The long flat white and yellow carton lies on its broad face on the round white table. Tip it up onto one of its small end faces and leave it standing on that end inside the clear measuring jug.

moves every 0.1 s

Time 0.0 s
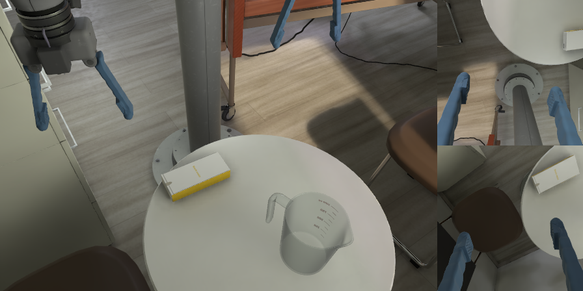C548 R443601355500600500598500519124e499559413 L547603420500600500402500481124e600542484

hold
R506503495499499500500
R516508488498496500500
R528516484497491499500
R536523483496486499500
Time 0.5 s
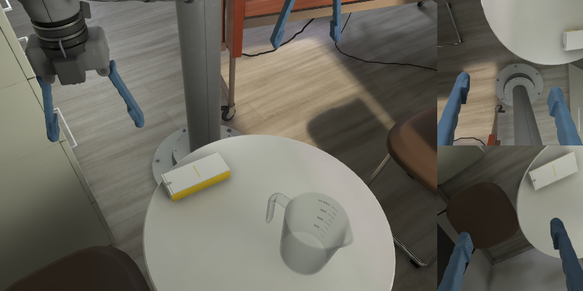C548 R450604351501600498597500525124e500562415 L547603420500600500402500481124e600542484

R536528488495482498500
R530529494495480498500
R523528502495479498500
R517526506496478498500
R514525509497478498500
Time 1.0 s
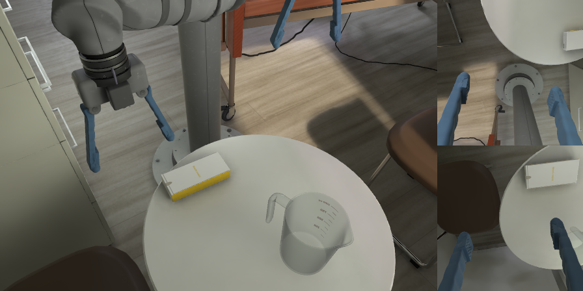C548 R462617350505600492584500555124e503573422 L547603420500600500402500481124e600542484

R511525510498478498500
R509525512498478498500
R507525512498478498500
R506524512498479498500
R506524513498479497500
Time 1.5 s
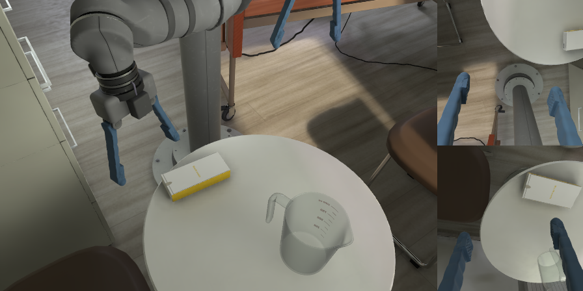C548 R465628356511599491561500579124e505578428 L547603420500600500402500481124e600542484

R505524513499478497500
R503524512499478498500
R503523512499478498500
R503523512499478498500
R502523511499478498500
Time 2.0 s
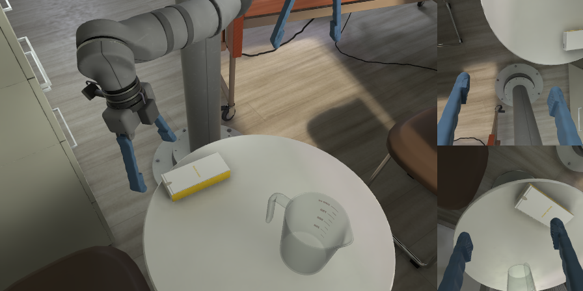C548 R467639361517598495530500595124e506581431 L547603420500600500402500481124e600542484

R502523510500479498500
R502523510500479498500
R501523510500478498500
R501523509500478498500
R501523509500478498500
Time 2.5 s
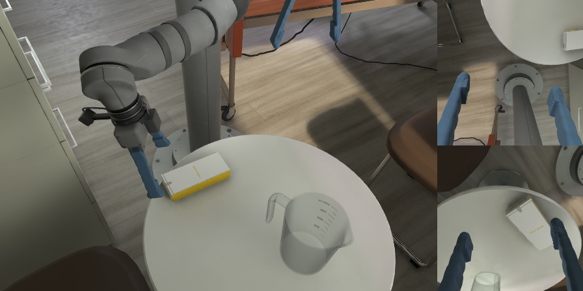C548 R468649365521598501496500600124e504585432 L547603420500600500402500481124e600542484

R501523508500478498500
R501523508500479499500
R501523507500479499500
R500523506500479499500
R500521505500480498500
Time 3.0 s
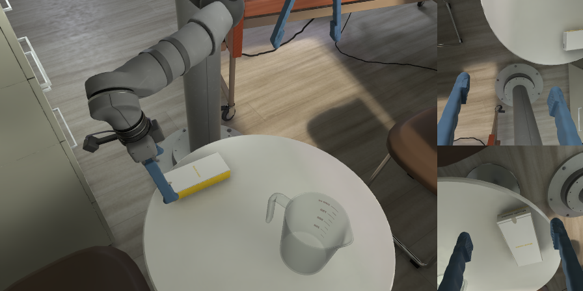C548 R468659369521597509463500593124e501589432 L547603420500600500402500481124e600542484

R500517504500484499500
R501511502500490499500
hold
hold
hold
R500501500500500500500
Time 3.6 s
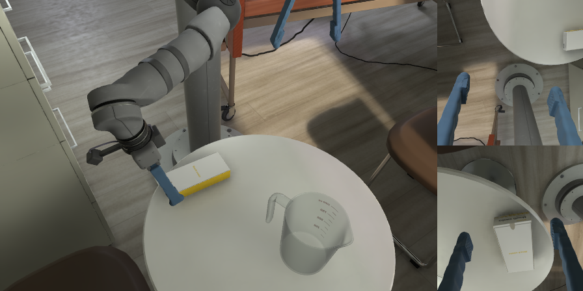C548 R468663369521597511453500588124e500591431 L547603420500600500402500481124e600542484

R500509502e499502501
R500518503
R500525503
R499526502500500500484
R499521500
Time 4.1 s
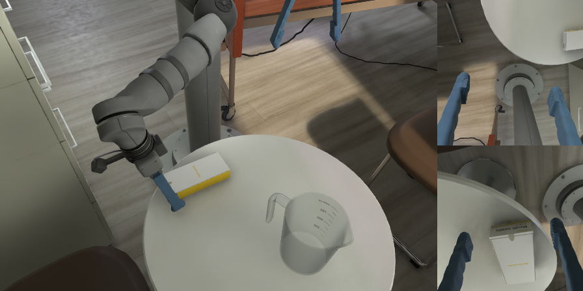C548 R468672370521597512452500588124e498594433 L547603420500600500402500481124e600542484

R499514500
R501507500
hold
hold
R500500500
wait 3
R500500500500500500460
R500500500500500500460
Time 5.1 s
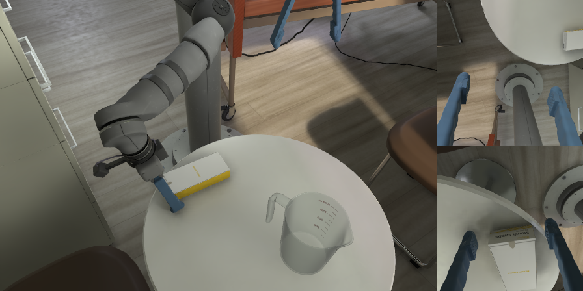C548 R468674370522597512452500588108e496596433 L547603420500600500402500481124e600542484

R500500500500500500460
hold
R500500500500500500460
R500500500500500500477
hold
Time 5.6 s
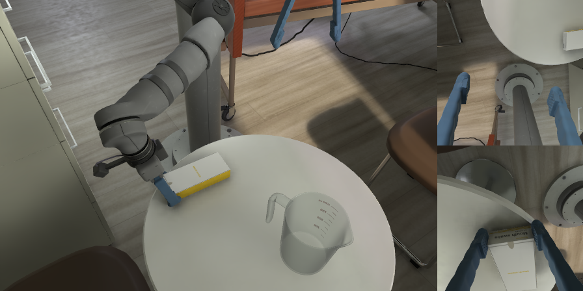C548 R468674370522597512452500588068e496596433 L547603420500600500402500481124e600542484

hold
Re497506504
Re490518510
R499500500e482528515
Re477533516
Re473533516
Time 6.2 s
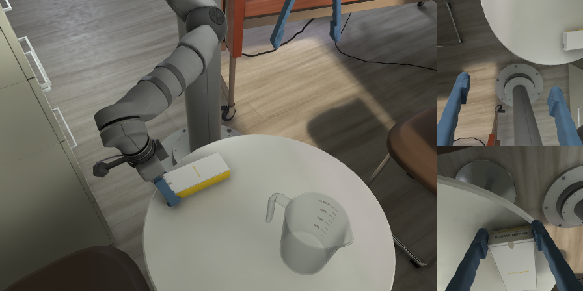C548 R468674370521597512452500588068e491604437 L547603420500600500402500481124e600542484

Re470532515
Re467530514
Re464528512
R501499500e464525511
R503495499499498501500e476516508
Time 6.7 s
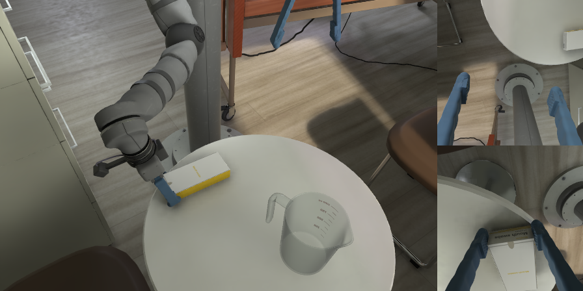C548 R468674370521597512452500588068e477617443 L547603420500600500402500481124e600542484

R506490497497495504500e492506505
R510483494495492507500e505499504
R514479492494489509500
R515477490492487511500
R517478490491485512500
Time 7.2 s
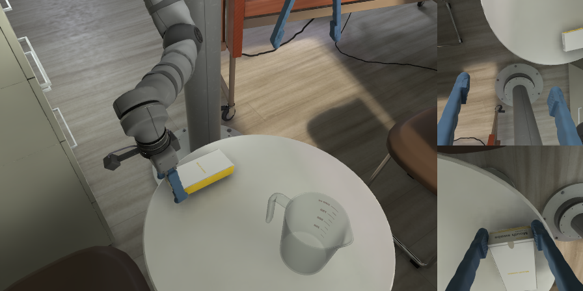C548 R472667368509599506441500581068e477618445 L547603420500600500402500481124e600542484

R517478490490485512500
R518479489490485512500
R517480489489485511500
R517480488488484511500e500504510
R518480489488484510500e492509510
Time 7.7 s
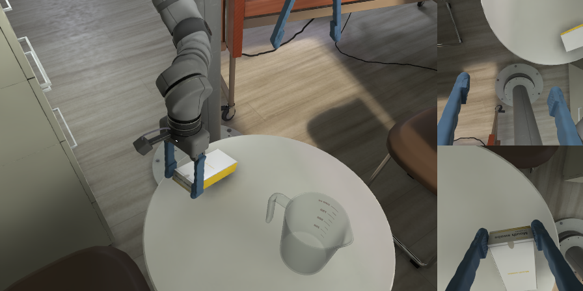C548 R480658363491599489424500565068e482617450 L547603420500600500402500481124e600542484

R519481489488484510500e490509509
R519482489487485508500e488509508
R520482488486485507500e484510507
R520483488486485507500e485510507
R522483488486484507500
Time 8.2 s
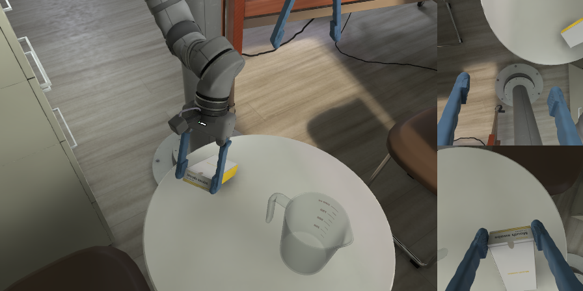C548 R489649358483592466411500545068e476621453 L547603420500600500402500481124e600542484

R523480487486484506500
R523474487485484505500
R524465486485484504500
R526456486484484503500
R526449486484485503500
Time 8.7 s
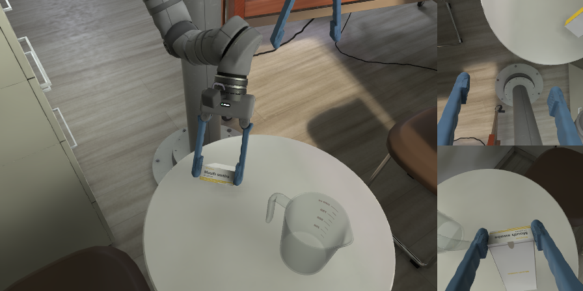C548 R500636352487580442402500521068e475623456 L547603420500600500402500481124e600542484

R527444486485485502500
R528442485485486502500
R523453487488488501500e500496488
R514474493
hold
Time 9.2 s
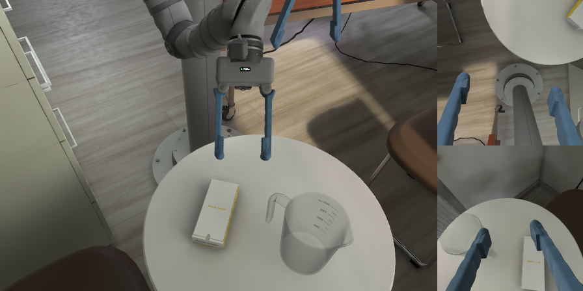C548 R510615346498567426400499502064e476621452 L547603420500600500402500481124e600542484

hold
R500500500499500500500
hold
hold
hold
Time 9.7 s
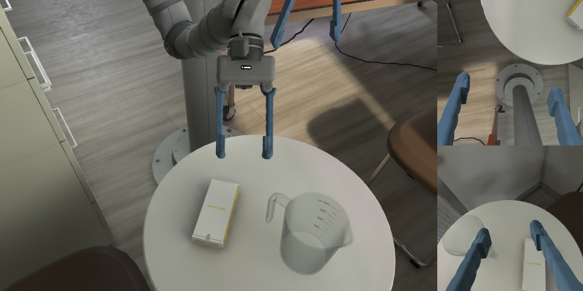C548 R510614346498566425400499502064e476621452 L547603420500600500402500481124e600542484

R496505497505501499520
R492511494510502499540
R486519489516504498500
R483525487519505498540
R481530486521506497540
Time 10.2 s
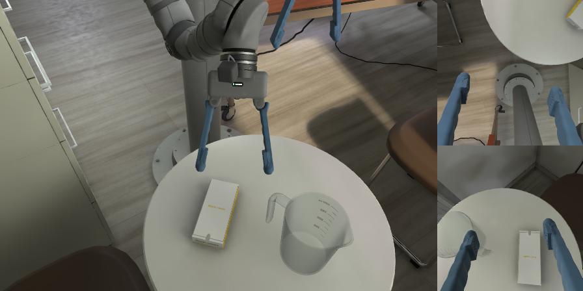C548 R505622342496580440400501507111e478617445 L547603420500600500402500481124e600542484

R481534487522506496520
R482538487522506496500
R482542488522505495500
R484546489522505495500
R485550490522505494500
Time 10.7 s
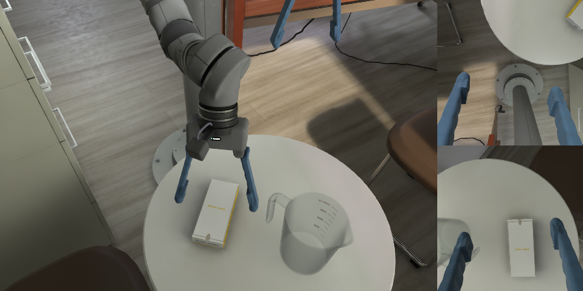C548 R498640336498596471401503516124e477610432 L547603420500600500402500481124e600542484

R487555491521506494500
R489557493520506494500
R492550495517505495500
R496539497512503496500
R499523499506501498500
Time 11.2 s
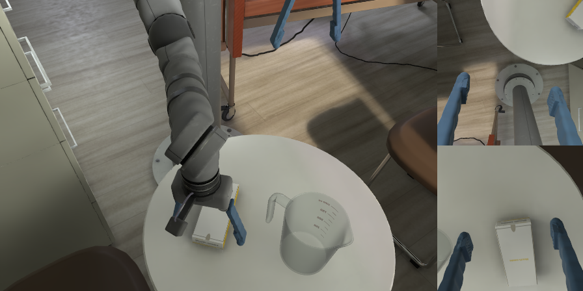C548 R494662334505600498403505525124e474599418 L547603420500600500402500481124e600542484

R499510500502501499500
R500502500
hold
hold
R501509500
R501519500
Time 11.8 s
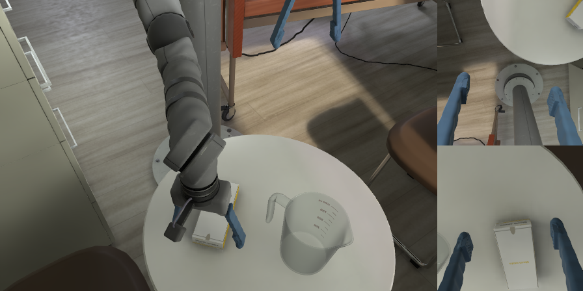C548 R494664334505600498403505525124e473598417 L547603420500600500402500481124e600542484

R500526501
R500525500500500500484
R500520500
R500514500
R500508500
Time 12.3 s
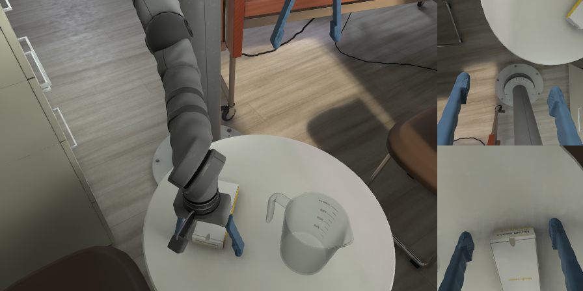C548 R494674334505600499403505525110e473597416 L547603420500600500402500481124e600542484

hold
hold
hold
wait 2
R500500500500500500460
R500500500500500500460
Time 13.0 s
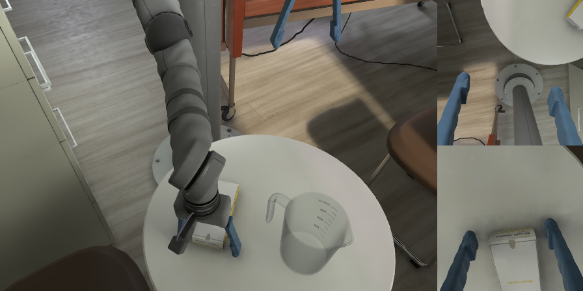C548 R494675334505600499403505525106e473597416 L547603420500600500402500481124e600542484

R500500500500500500460
R500500500500500500465
hold
hold
hold
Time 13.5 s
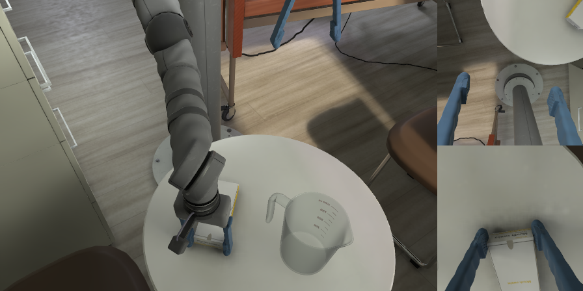C548 R494675334505600499403505525068e473597416 L547603420500600500402500481124e600542484

hold
Re494502499
Re490504498
R499500500e486504497
Re486504497
Re486503497
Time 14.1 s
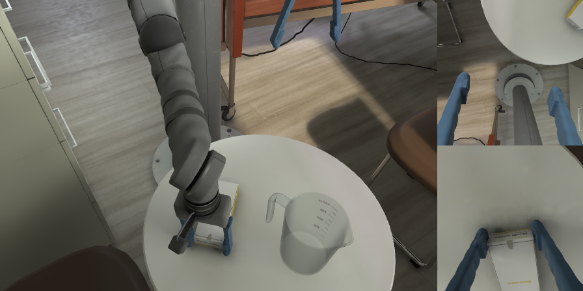C548 R494675334505600498403505525068e469598415 L547603420500600500402500481124e600542484

R500495502498499500500
R499489504495498501500
R499481507490497502500
R498476510486497503500
R498473511483496504500
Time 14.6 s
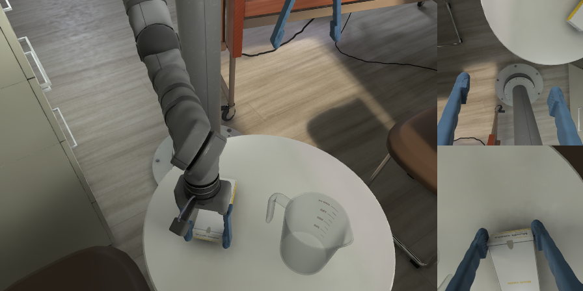C548 R493669336503599488403506522068e465609423 L547603420500600500402500481124e600542484

R500472512482496504500
R501472511481496504500
R503473510480496504500
R504474507479496504500
R507475506479495504500
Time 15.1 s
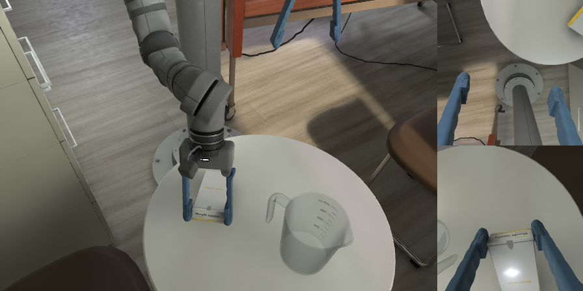C548 R494657341499591458401505514068e462621441 L547603420500600500402500481124e600542484

R509475504479495503500
R512476503480495503500
R514474501479496502500
R517470500479496502500
R519461498479496501500
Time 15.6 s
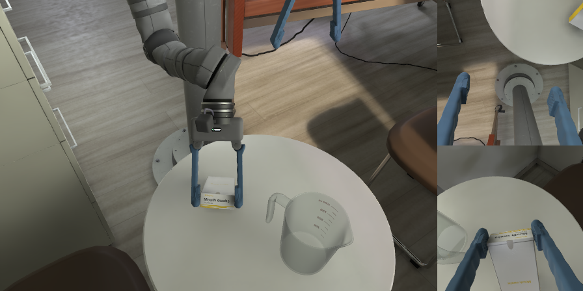C548 R499645342500573432400504505068e461627455 L547603420500600500402500481124e600542484

R521451497481496501500e501502509
R522444496482496501500
R522441495483496501500
R523441495484496501500
R524442494485497500500
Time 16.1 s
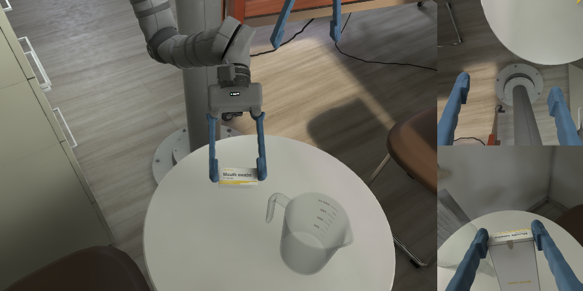C548 R509621340504551414400503498068e464627456 L547603420500600500402500481124e600542484

R528443493484496500500
R531445492483496500500
R538453490482496500500
R544464488480496499500
R550477486479496499500
